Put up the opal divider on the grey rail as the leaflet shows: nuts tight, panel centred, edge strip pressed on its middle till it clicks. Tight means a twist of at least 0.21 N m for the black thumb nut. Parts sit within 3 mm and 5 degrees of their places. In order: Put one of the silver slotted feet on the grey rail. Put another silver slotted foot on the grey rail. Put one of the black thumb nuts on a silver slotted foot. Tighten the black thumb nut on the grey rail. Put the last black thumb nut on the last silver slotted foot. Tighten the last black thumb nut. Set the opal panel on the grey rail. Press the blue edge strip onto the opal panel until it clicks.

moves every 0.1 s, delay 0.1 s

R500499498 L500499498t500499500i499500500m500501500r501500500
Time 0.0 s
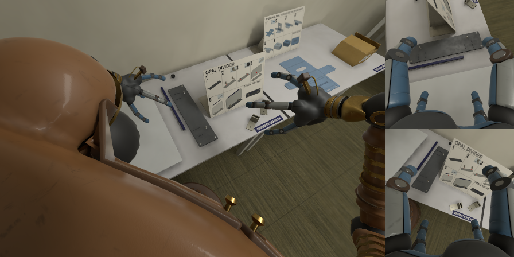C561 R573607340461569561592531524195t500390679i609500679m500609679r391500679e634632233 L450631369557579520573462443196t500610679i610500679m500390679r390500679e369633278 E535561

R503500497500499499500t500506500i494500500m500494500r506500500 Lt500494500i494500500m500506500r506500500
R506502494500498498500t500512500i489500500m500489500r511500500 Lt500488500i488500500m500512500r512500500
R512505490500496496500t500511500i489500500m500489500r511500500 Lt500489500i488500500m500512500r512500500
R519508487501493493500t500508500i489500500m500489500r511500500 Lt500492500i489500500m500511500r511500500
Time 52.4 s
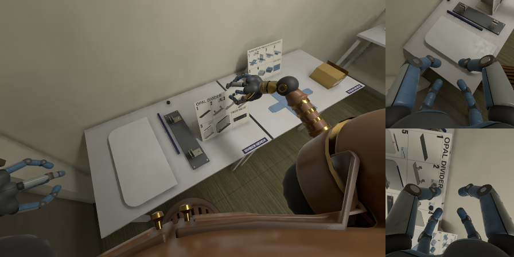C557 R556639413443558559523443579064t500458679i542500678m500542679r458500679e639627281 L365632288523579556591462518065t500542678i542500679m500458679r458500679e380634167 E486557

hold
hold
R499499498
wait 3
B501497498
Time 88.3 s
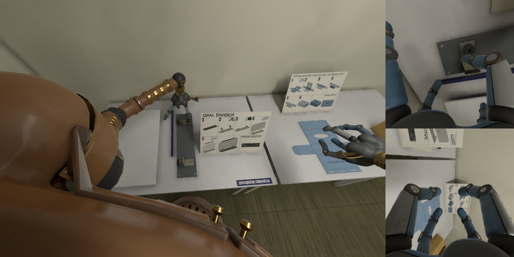C557 R654639332495557582568442545064t500458679i542500678m500542679r458500679e633628177 L476706426500600500560500420079t500555680i646500657m500457679r355500658e404629350 E526557

Lt500487500m500502500
Lt500494498i498500502m500511497r501500502
Lt500499500i500499500m500501500r499500500
Lt500496499i500499500m500503499
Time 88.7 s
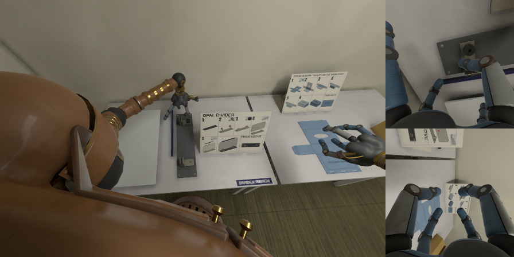C557 R654639332495557582568442545064t500458679i542500678m500542679r458500679e633628177 L476706427500600501560500420059t500542678i645500658m500464678r354500658e404629350 E526557

Lt500487496i496500504m500513494r504500503
Lt500499500i501501500m500497501r500501500
Lt500503502r497500497
Li502500498r495500496
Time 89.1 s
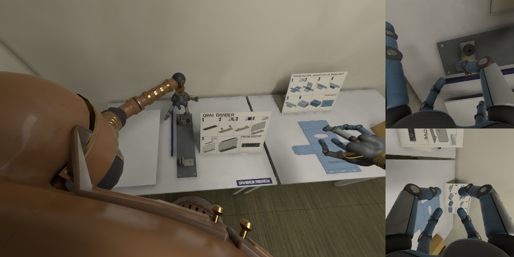C557 R654639332495557582568442545064t500458679i542500678m500542679r458500679e634628177 L476706427500600501560500420050t500537677i645500659m500467677r358500661e404629350 E526557

Lr496500497
L500500499r498500498
hold
Li503500497r499500499
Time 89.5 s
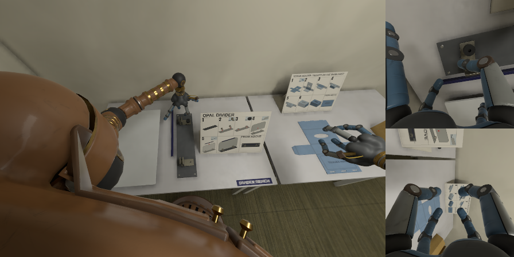C557 R654639332495557582568442545064t500458679i542500678m500542679r458500679e634628177 L476706426500600501560500420060t500540679i644500660m500461679r355500659e404629350 E526557

hold
hold
L499504499
L499509498
L500515498
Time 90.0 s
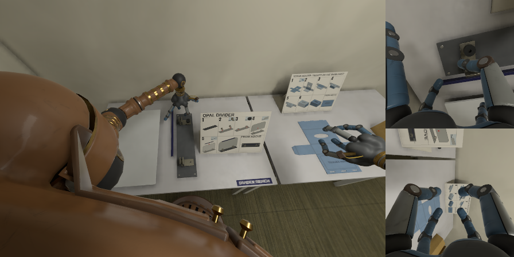C557 R654639332495557582568442545064t500458679i542500678m500542679r458500679e634628177 L476707426500600501560500420060t500540679i644500660m500461679r355500659e404630350 E526557

L501519498499500500500
L510517495
L519511493e514503504
L520505491e512501504
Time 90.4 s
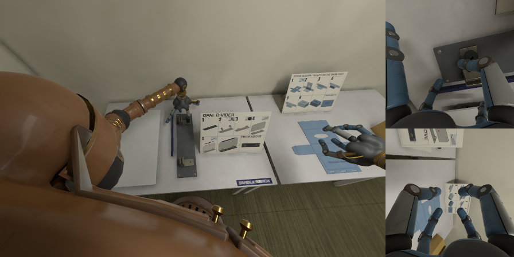C557 R654639332495557582568442545064t500458679i542500678m500542679r458500679e634628177 L481715425500600499560499420056t500536678i644500660m500461679r355500659e409632350 E526557

L516502489e508502502
L512501484t500508503
L507501480t500512504
L498501478t500514504
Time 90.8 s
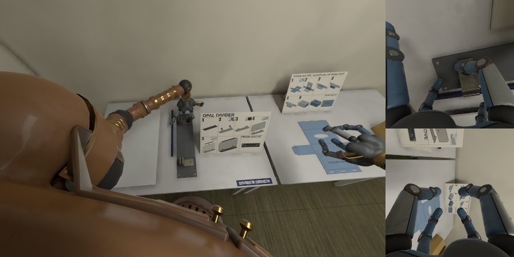C557 R654639332495557582568442545064t500458679i542500678m500542679r458500679e633628177 L486715421500600500560500420051t500531676i644500660m500461679r355500659e410633349 E526557

L490501478t500514504
L483499487t500506501
L482500494t500501500
L483501501t500495499
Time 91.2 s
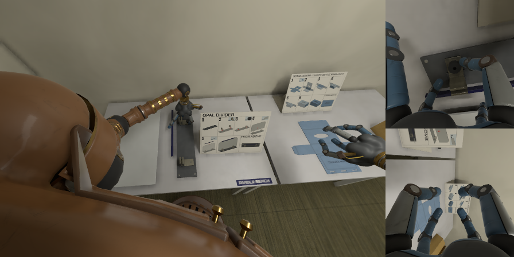C557 R654639332495557582568442545064t500458679i542500678m500542679r458500679e633628178 L482715415500600500560500420067t500547680i644500660m500461679r355500659e406637345 E526557

L485501507t500493499e495494503
L489499512t500494499
L493499517t500492498
L501499519t500491497
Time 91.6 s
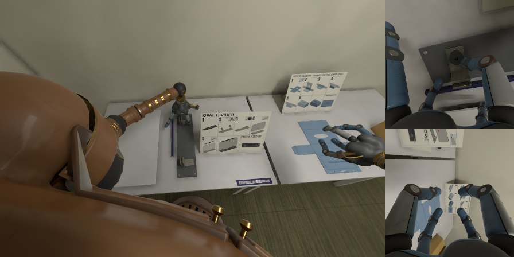C557 R654639333495557582568442545064t500458679i542500678m500542679r458500679e634628178 L476716418500600499559499419066t500546681i644500660m500461679r355500659e403635344 E526557

L509499519t500490497
L516499513t500496499
L518500505t500501501
L518499497t500504502
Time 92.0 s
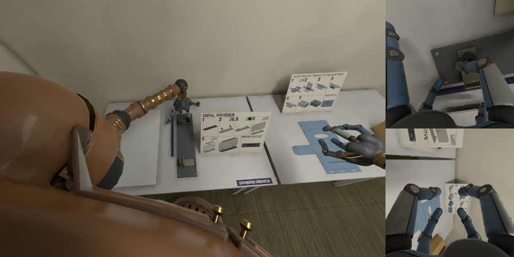C557 R655640333495558582568442545064t500458679i542500678m500542679r458500679e634628177 L480716424500600499559499419053t500533676i644500660m500461679r355500659e408633349 E526557

L515499490t500507502
L511499485t500509503e502503498
L506500480t500511504e498504495
L499501478t500513505e494506491
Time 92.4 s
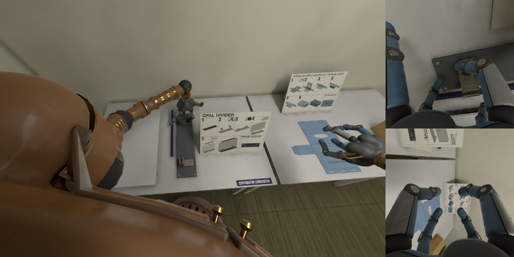C557 R654639332495557582568442545064t500458679i542500678m500542679r458500679e633628177 L486715421500600500560500420052t500532676i644500660m500461679r355500659e410634349 E526557

L491501478t500514504
L483500486t500507502
L482500494t500502500
L483500501t500496499
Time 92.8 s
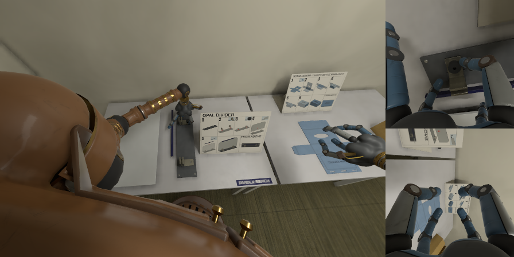C557 R654639332494557582568442545064t500458679i542500678m500542679r458500679e633628178 L482716415500600500560500420066t500546681i644500660m500461679r355500659e406636345 E526557

L486500507t500493498
L490500512t500493498
L493500516t500492498
L500499519t500491497e508491514
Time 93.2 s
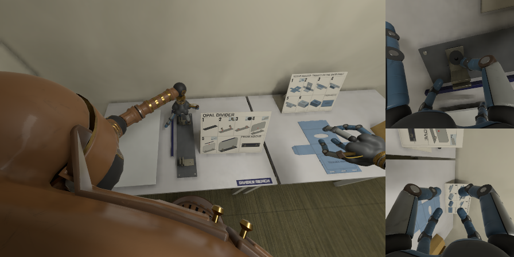C557 R655639333495557582568442545064t500458679i542500678m500542679r458500679e634628178 L476716418500600499559499419065t500545680i644500660m500461679r355500659e404636344 E526557

L508499518e513491516
L516499513t500497499e516495513
L518499505t500501501e515498510
L518499497t500504502
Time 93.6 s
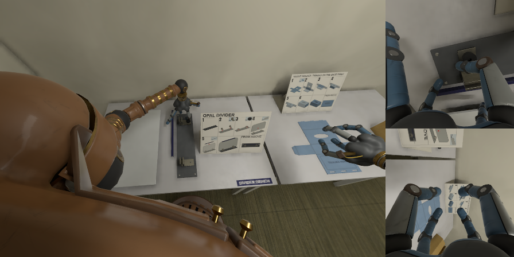C557 R655640333495558582568442545064t500458679i542500678m500542679r458500679e634628177 L480716424500600499559499419053t500533676i644500660m500461679r355500659e408633349 E526557

L516499490t500506502
L511500485t500508503
L506500480t500511504
L499501478t500513505
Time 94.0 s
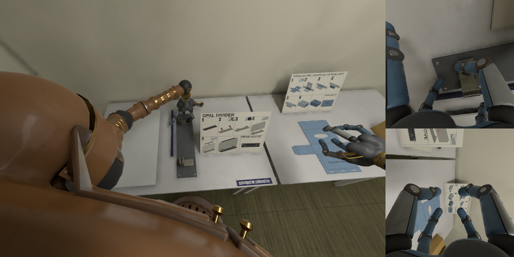C557 R654639332495557582568442545064t500458679i542500678m500542679r458500679e633628177 L486716421501600501560500420051t500531676i644500660m500461679r355500659e410634348 E526557

L491501477t500515505
L483500485t500509502e487502491
L482500493t500502500
L483500502t500497499
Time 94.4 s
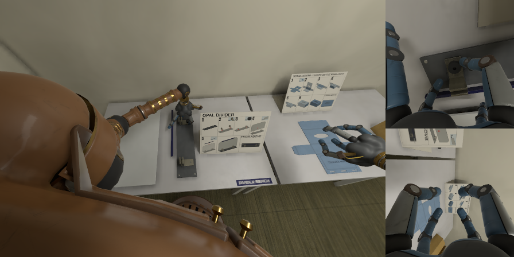C557 R654639332495557582568442545064t500458679i542500678m500542679r458500679e633628178 L481716415500600500560500420067t500547681i644500660m500461679r355500659e405636344 E526557

L486501507t500494498
L490500512t500493498
L493499516t500491498
L500499519t500490498
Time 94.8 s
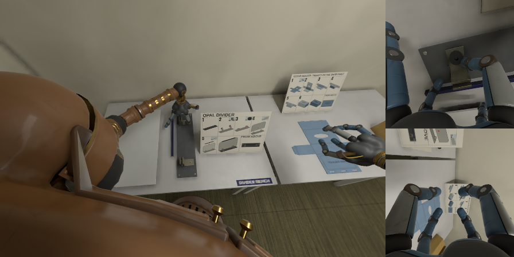C557 R655639333495557582568442545064t500458679i542500678m500542679r458500679e634628178 L477716418500600499559499419067t500547680i644500660m500461679r355500659e404636344 E526557

L508499520t500489497
L516500512e515494514
L519500505t500501500
L518499497t500504502
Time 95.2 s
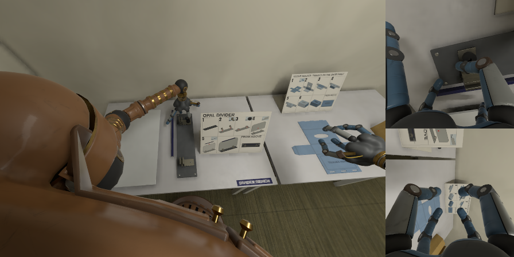C557 R654639333495558582568442545064t500458679i542500678m500542679r458500679e634628177 L481716424500600499559499419052t500532676i644500660m500461679r355500659e409632350 E526557

L515498490t500506502
L511499484t500508503
L506500480t500511504
L499501478t500514505
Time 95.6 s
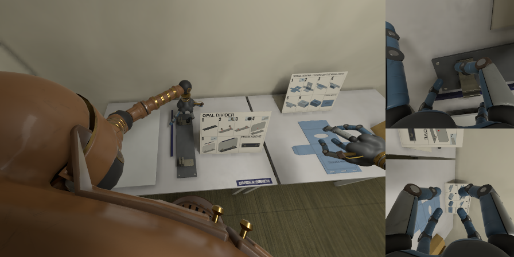C557 R654639332495557582568442545064t500458679i542500678m500542679r458500679e633628177 L485716421500600500560500420050t500530675i644500660m500461679r355500659e410634349 E526557

L491501478t500515505e490504491
L483500485t500509502
L481500493t500502500
L483501501t500497499
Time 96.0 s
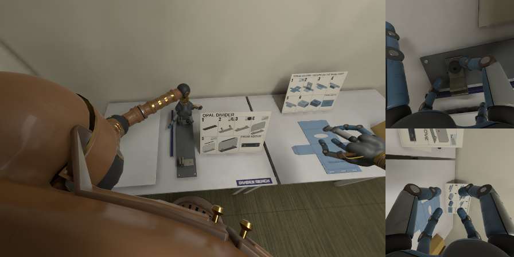C557 R654639332494557582568442545064t500458679i542500678m500542679r458500679e633628178 L482716415500600500560500420066t500546681i644500660m500461679r355500659e406636345 E526557

L486501507t500494498
L490500512t500493498
L493499516t500492498
L500498519t500490498
